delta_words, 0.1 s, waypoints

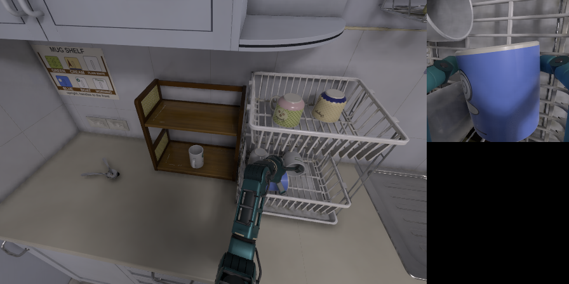R 243 636 495, 31 90 32, -58 44 -68, 102, tips 0 -58 152, 52 30 152, -52 30 152. Base. Head -1 41. Camera 725, 0 66 75, 100 0 0

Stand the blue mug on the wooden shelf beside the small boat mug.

R up 1 close 24t500511499i484491498m516491499 E502500
